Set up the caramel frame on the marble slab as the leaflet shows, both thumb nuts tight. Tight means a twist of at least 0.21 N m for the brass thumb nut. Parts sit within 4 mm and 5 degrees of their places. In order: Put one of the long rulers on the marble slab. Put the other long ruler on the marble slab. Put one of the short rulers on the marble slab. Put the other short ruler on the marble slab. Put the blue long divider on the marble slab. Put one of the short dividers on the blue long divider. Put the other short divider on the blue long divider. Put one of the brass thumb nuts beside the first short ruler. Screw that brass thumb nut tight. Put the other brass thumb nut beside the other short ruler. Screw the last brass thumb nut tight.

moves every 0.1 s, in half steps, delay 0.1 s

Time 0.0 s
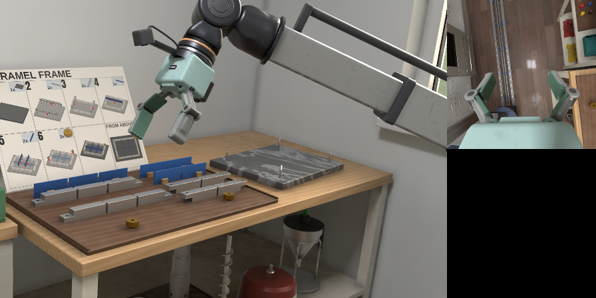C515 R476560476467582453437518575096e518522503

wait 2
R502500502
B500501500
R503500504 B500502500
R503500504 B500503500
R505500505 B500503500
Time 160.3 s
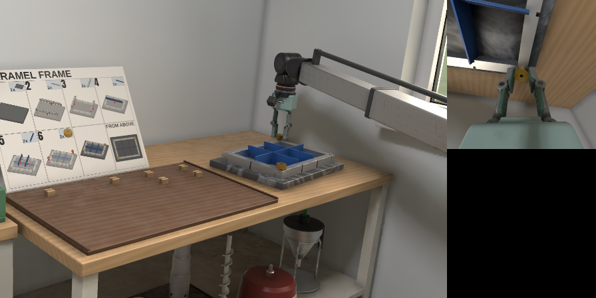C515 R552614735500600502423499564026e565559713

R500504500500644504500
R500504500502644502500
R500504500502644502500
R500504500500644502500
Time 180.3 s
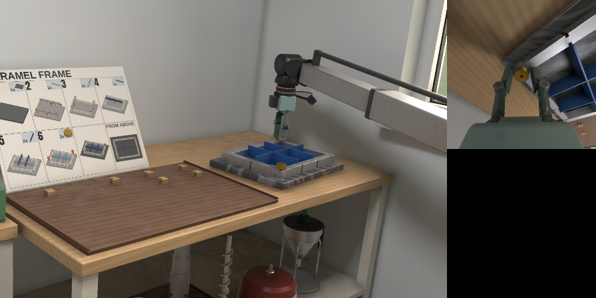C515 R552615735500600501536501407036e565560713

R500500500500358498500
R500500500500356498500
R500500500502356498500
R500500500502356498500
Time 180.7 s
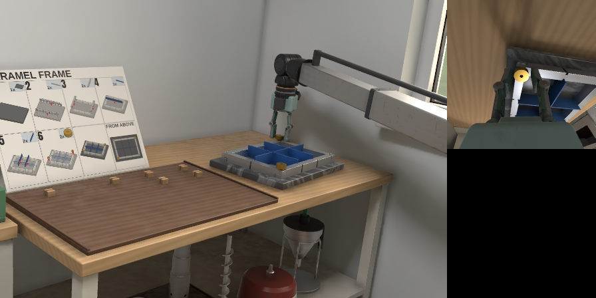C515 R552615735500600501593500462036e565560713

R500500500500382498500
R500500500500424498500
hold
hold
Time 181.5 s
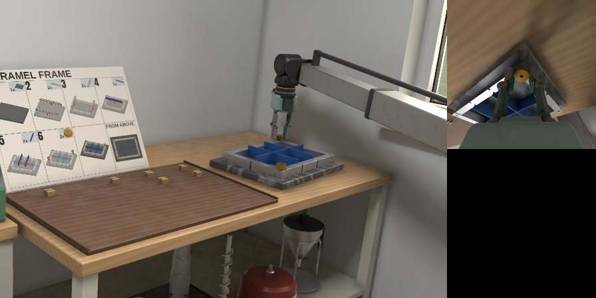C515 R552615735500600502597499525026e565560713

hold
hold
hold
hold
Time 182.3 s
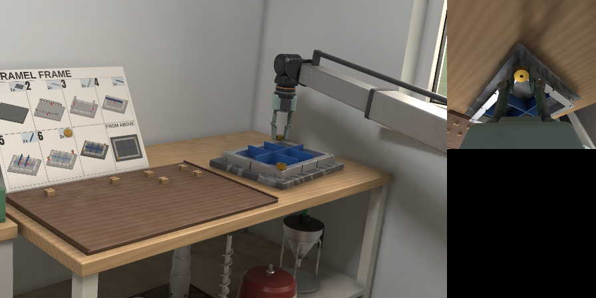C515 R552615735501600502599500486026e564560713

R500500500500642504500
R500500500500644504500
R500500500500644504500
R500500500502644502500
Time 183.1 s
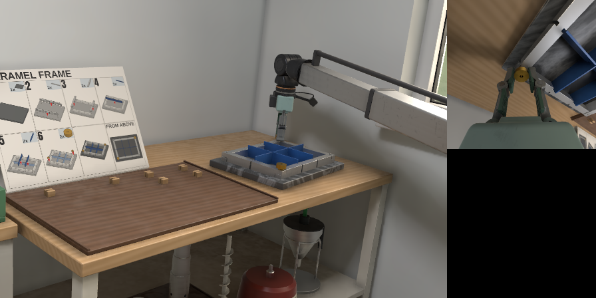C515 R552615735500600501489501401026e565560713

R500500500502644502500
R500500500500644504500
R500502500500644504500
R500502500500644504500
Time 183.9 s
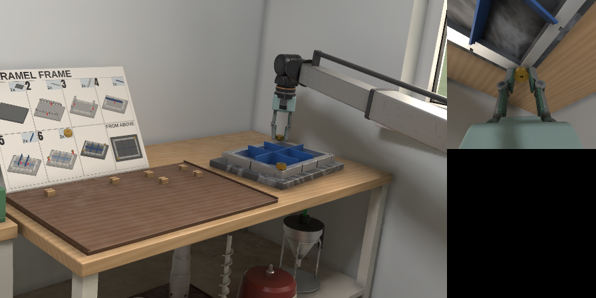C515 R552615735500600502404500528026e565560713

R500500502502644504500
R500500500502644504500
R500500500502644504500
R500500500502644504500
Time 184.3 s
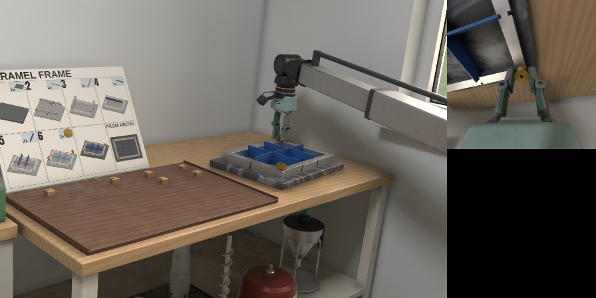C515 R552615735500600501447499585026e564560713

R500500500502644502500
R500500500500644502500
R500500500500642502500
R500500500500636502500
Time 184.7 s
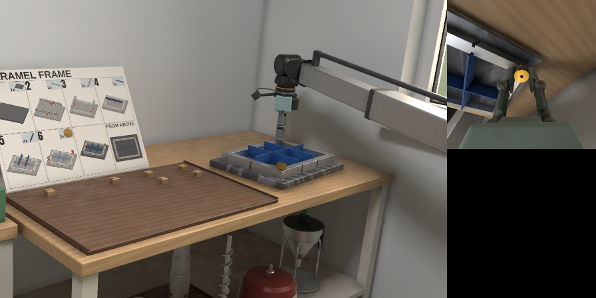C515 R552615735500600501535499593026e565560713

R500500500500598502500
hold
hold
hold
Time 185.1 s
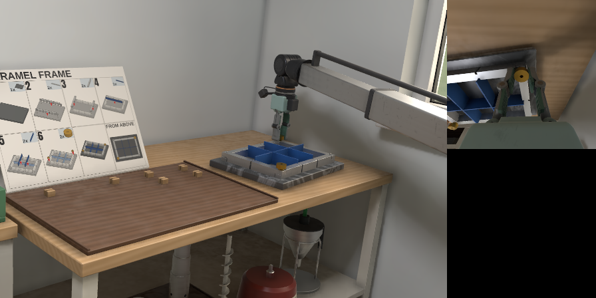C515 R552615735500600502571499570026e565560713

R500500500500502500500
hold
hold
hold
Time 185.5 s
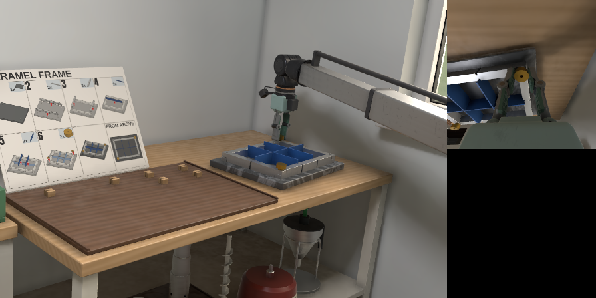C515 R552615735500600502572499570026e564561713

R500500500500500500510
hold
hold
hold
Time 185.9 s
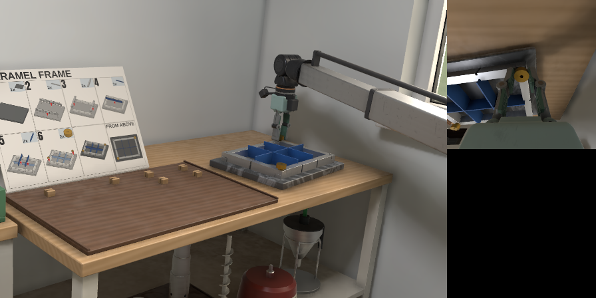C515 R552615735500600501572499570033e564561713

hold
hold
R500500500500476500500
R500500500500432500500
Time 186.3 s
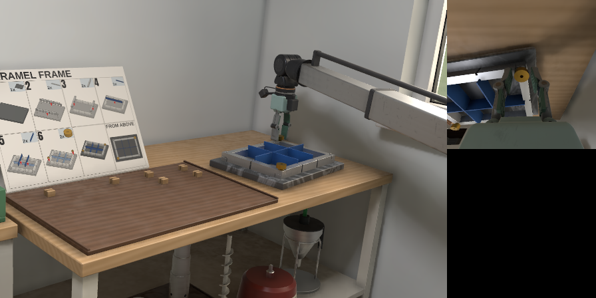C515 R552615735500600501571499570036e564561713

R500500500500392498500
R500500500500368498500
R500500500500360498500
R500500500500358498500
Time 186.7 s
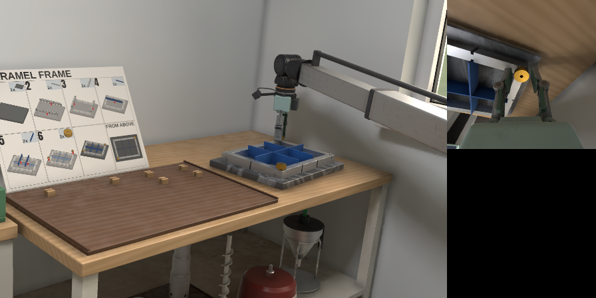C515 R552615735500600502510498599036e565561713

R500500500500358498500
R500500500500358498500
R500500500500358498500
R500500500500358498500
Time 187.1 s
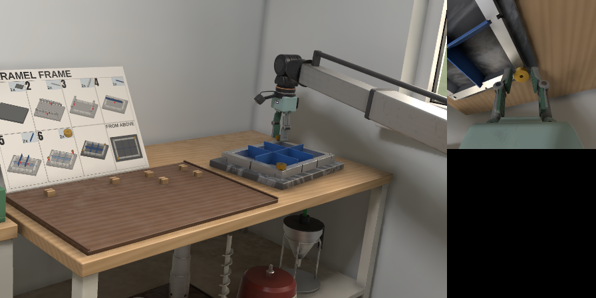C515 R552615735500600502435498576036e565561713

R500500500500358498500
R500500500500358498500
R500500500500358498500
R500500500500358498500
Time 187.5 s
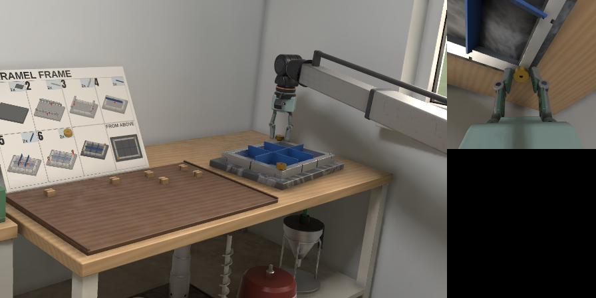C515 R552615735499600502400499505036e565561713

R500500500500358498500
R500500500500358498500
R500500500500358498500
R500500500500358496500
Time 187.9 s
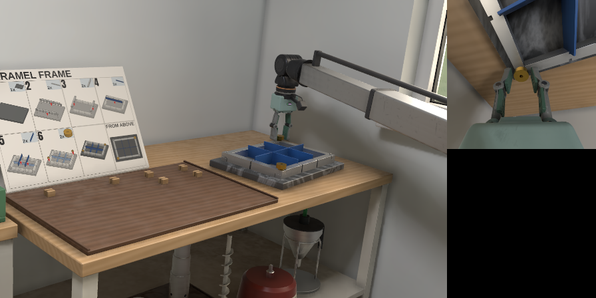C515 R552615735499600501421500438036e565561713

R500500500500382498500
R500500500500426498500
hold
hold
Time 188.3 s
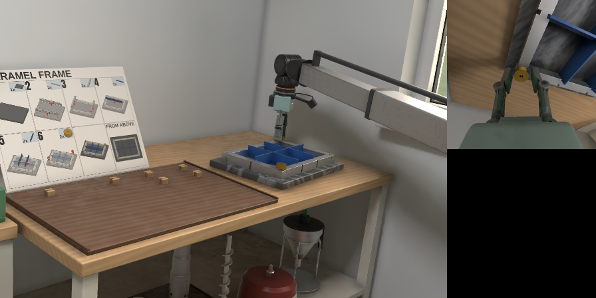C515 R552615735500600501471501404036e565561713

R500500500500498500464
hold
hold
hold
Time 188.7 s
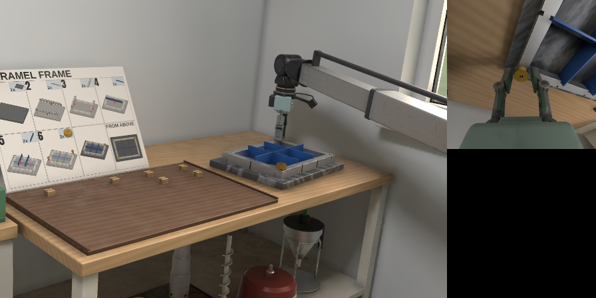C515 R552615735500600501473501404026e565561713

hold
hold
hold
hold
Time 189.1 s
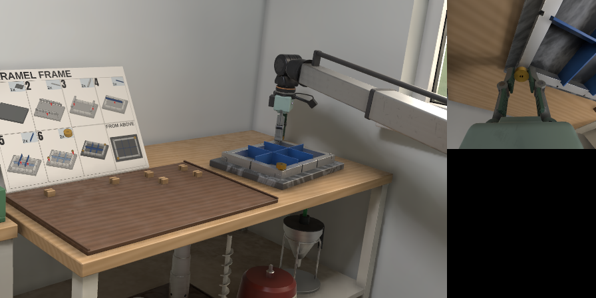C515 R552615735500600501473501404026e565561713

R500500500500542500500
R500500500500584502500
R500500500500616502500
R500500500502626502500
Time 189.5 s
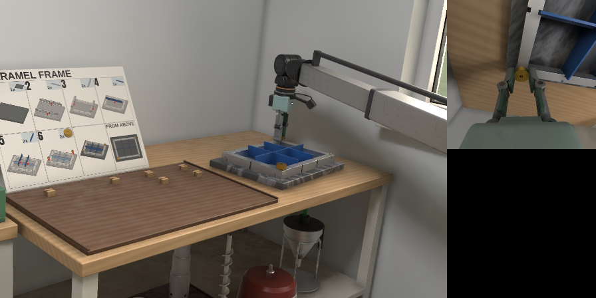C515 R552615735500600501441501419026e565561713

R500500500500630502500
R500500500500632502500
R500500500500632504500
R500500500500630504500
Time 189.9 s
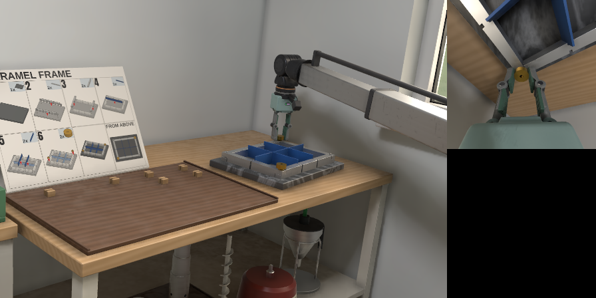C515 R552615735500600502402501481026e565561713

R500500500502630504500
R500500500502630504500
R500500500502632504500
R500500500500628504500
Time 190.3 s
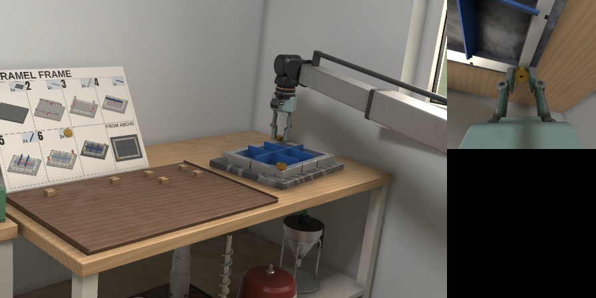C515 R552615735500600502410499544026e565561713

R500500500500608502500
R500500500500586502500
R500500500502568502500
R500500500502562502500
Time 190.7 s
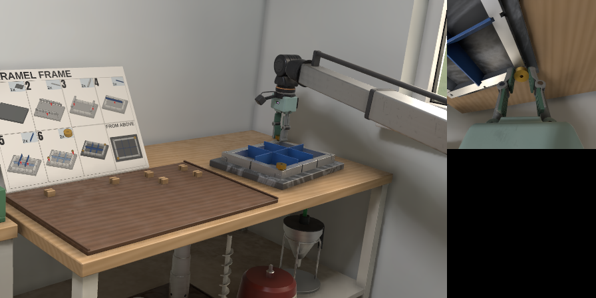C515 R552615735500600501451499587026e565561713

R500500500502560502500
R500500500502556502500
R500500500500540502500
hold
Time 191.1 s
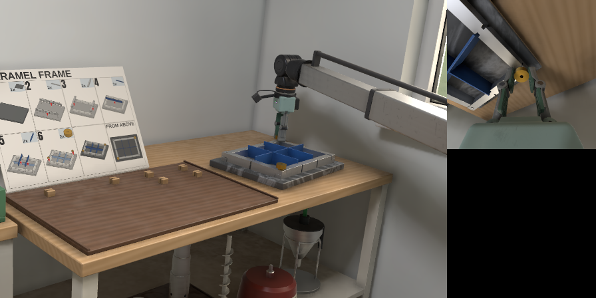C515 R552616735500600502484498599026e565561712

R500500500500510500500
hold
hold
hold
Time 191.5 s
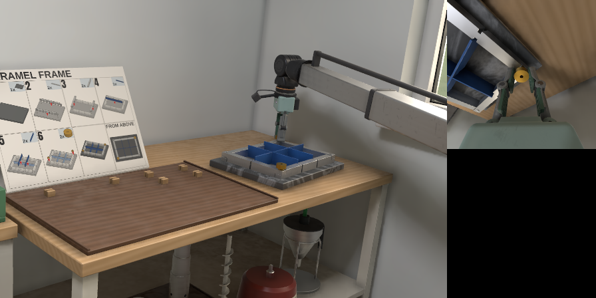C515 R552616735500600502488498599026e565561713

R500500500500516500500
R500500500500528500500
R500500500500528500500
hold
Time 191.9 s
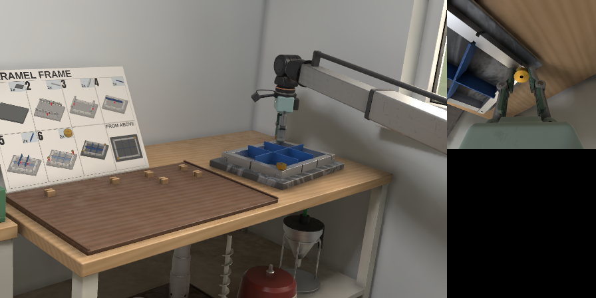C515 R552616735500600501496499600027e565561713

hold
hold
hold
R500498500502516502500
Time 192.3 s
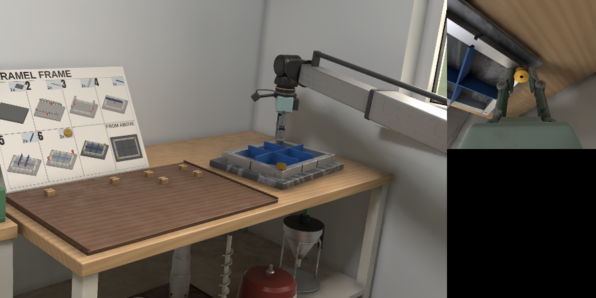C515 R552616735500600501501499600027e564561713

R500498500502528502500
R500498500500538502500
R500498500500538500500
R500498500500528500500
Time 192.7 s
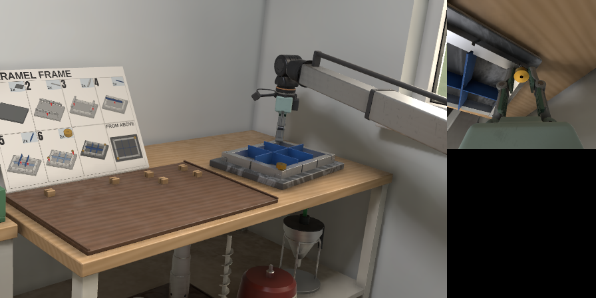C515 R552616735500600501515499599027e565561713

hold
hold
hold
hold
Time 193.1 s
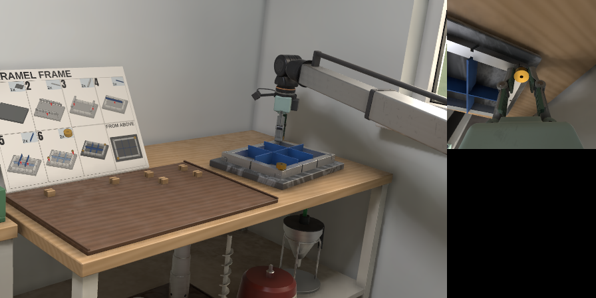C515 R552616735500600501524499597026e565561713

hold
hold
hold
hold
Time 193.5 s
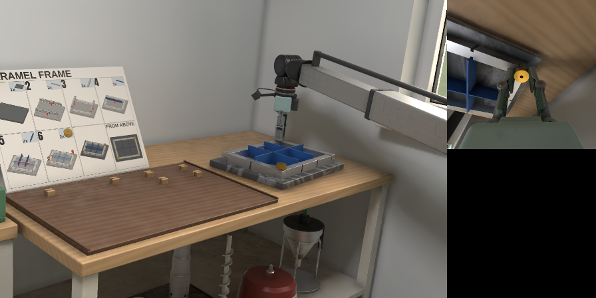C515 R552616735500600501524499597026e565561713

R500498500500500500510
hold
hold
hold
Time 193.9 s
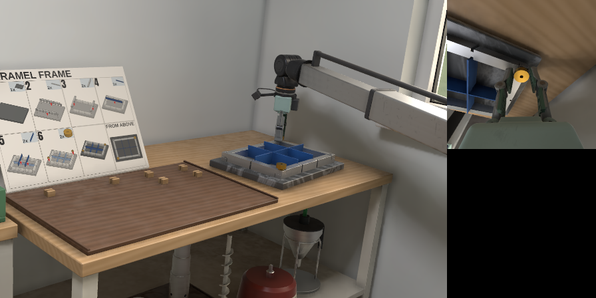C515 R552615735500600501524499597036e565561713

R500500500500480500500
R500500500500444498500
R500500500500408498500
R500500500500388498500
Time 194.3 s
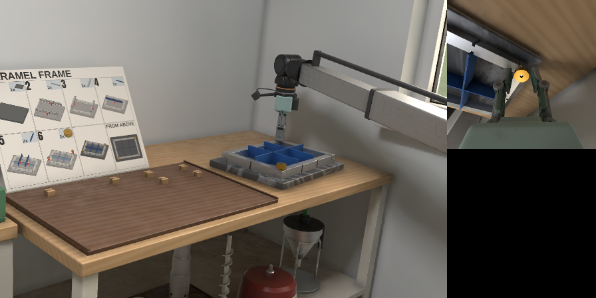C515 R552615735500600502508498600036e565561713

R500500500500380498500
R500500500500378498500
R500500500500400498500
R500500500500436500500
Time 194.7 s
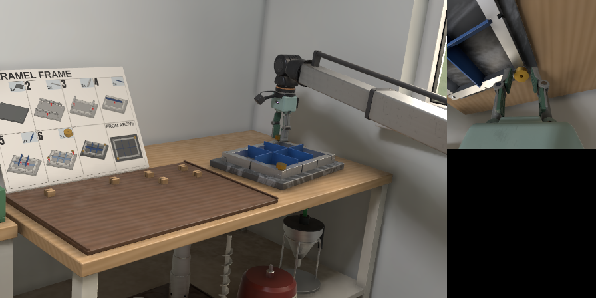C515 R552615735500600502438499578036e565561713

hold
hold
R500500500500498500464
hold
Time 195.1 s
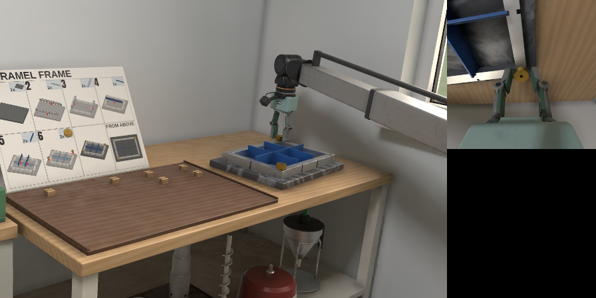C515 R552615735500600502428499570036e565561713

hold
hold
hold
hold
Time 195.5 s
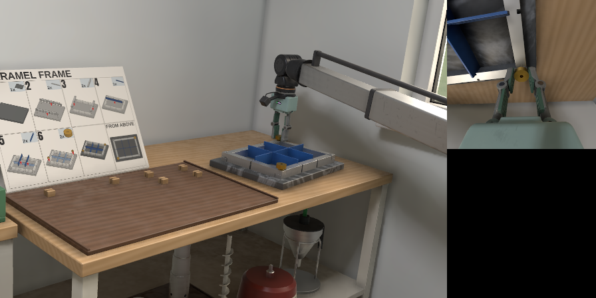C515 R552615735500600502428499570026e565561713

hold
hold
hold
R500500500
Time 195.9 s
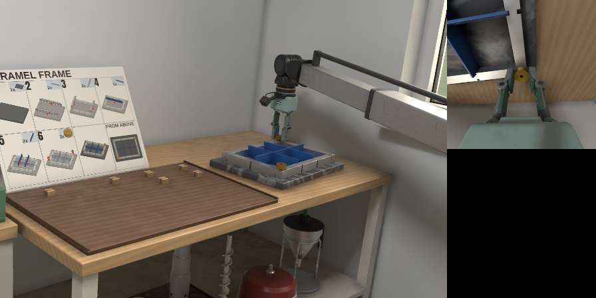C515 R552615735500600502428499570026e565561713

hold
R500502500
hold
hold
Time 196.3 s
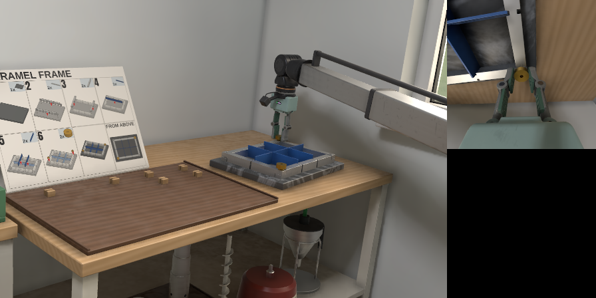C515 R552615735500600502428499570026e565561713

R500502500500514500500
R500502500500526500500
R500502500500538502500
R500502500500542502500
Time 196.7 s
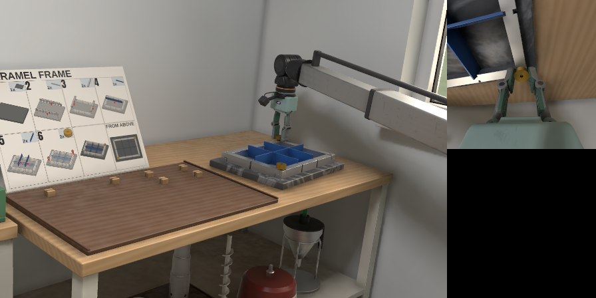C515 R552615735500600502436499577027e565561713

R500500500500544502500
R500500500500544500500
R500500500500542500500
R498500500500542500500
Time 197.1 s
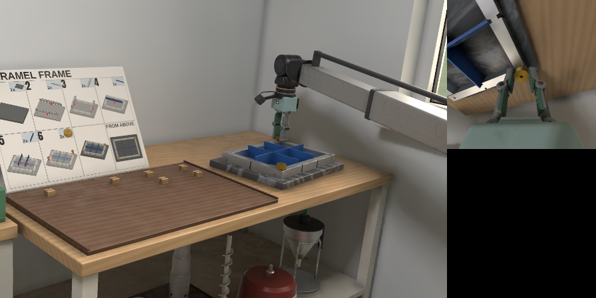C515 R552616735500600501457499590027e565561713

R500500500502542502500
R500500500502542502500
R500498500502542502500
R500498500500538500500
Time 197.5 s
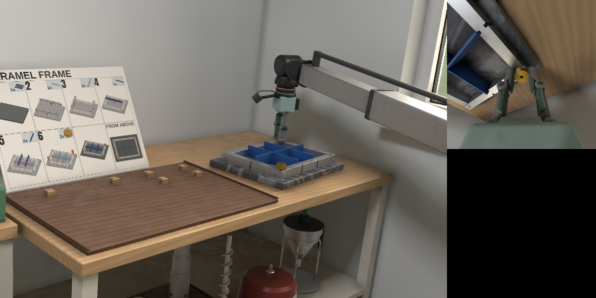C515 R552616735500600502479498598026e565561713

R500498500500528500500
hold
hold
hold
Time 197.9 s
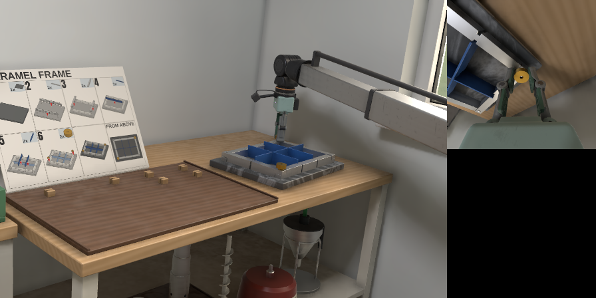C515 R552616735500600501490499600026e565561713

hold
R502498500500502500515
hold
hold
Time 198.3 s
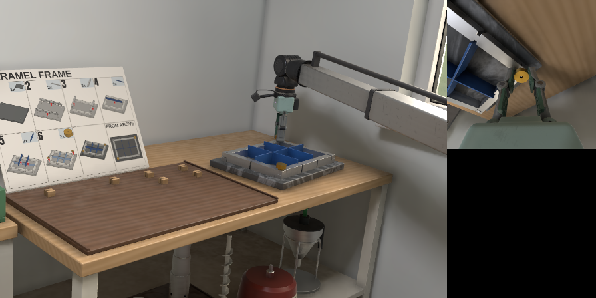C515 R552616735500600501491499600030e565561713

hold
hold
hold
hold
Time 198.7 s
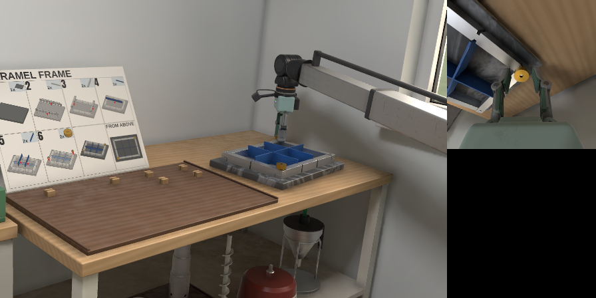C515 R552615735500600501491499600041e565561713

hold
R500460500
R500418498502500500500
R505386489511500505500
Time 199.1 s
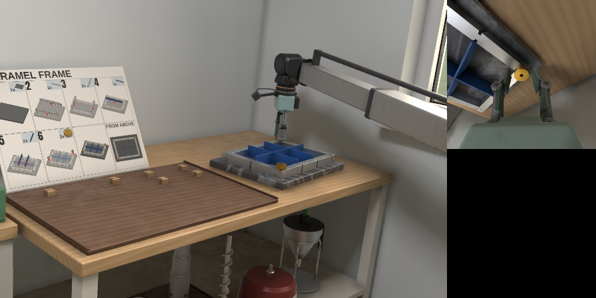C515 R552610735500600502491498600042e565556713

R513384475519500510500
R520400466528500517500
R523416458534500520500
R526432455538500523500
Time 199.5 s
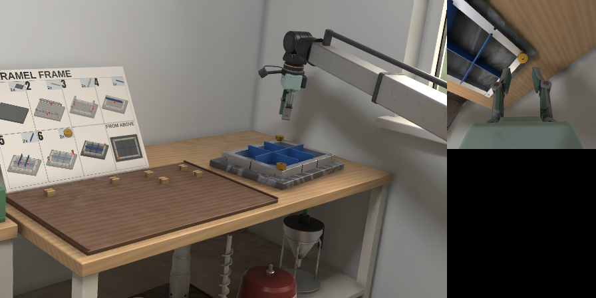C515 R555593731492599515492484598041e572541701

R524440454540500523500
R526442455540500523500
R523446456536500520500
R518460470526500515500
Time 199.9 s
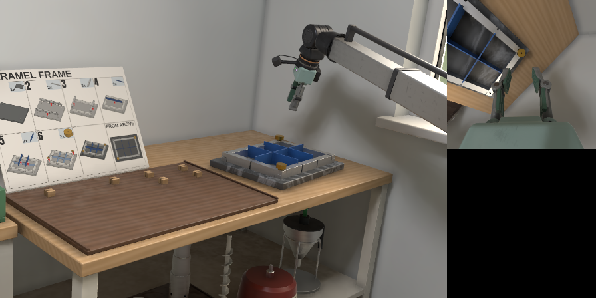C515 R558584724481592534495465593041e580537686

hold
R502494496
R500500500
hold
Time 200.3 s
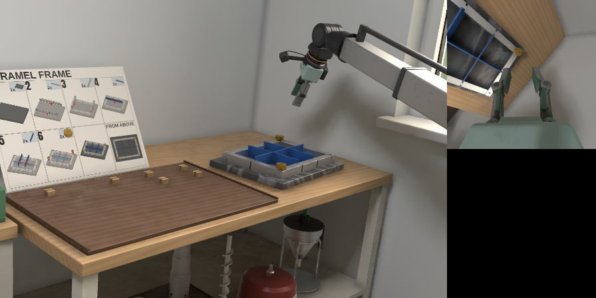C515 R560580721476588542497456590042e586536676

hold
hold
hold
hold
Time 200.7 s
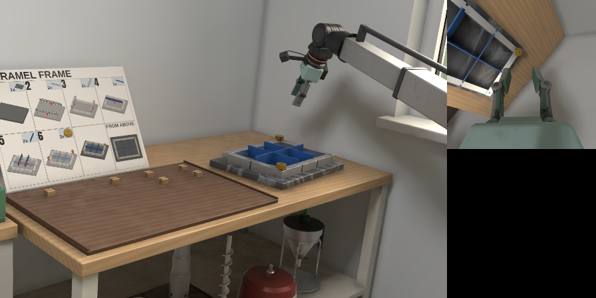C515 R560580721476588542497456590042e586536676

hold
hold
hold
hold
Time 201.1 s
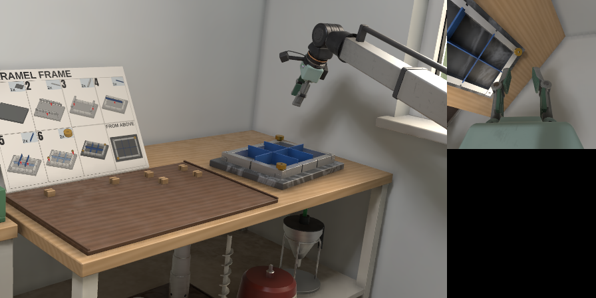C515 R560580721476588542497456590042e586536676

hold
hold
hold
hold
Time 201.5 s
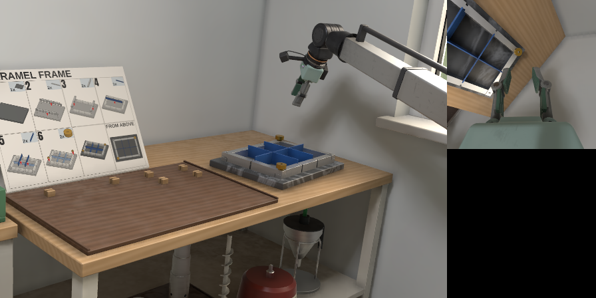C515 R560580721476588542497456590042e586536676

hold
hold
hold
hold
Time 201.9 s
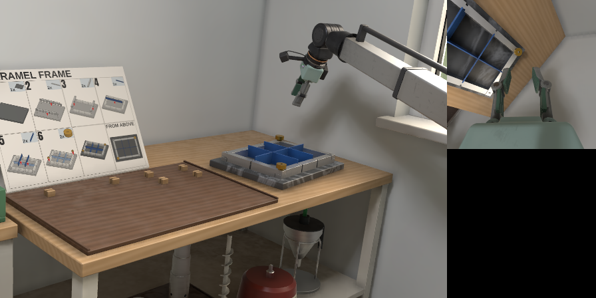C515 R560580721476588542497456590042e586536676

done
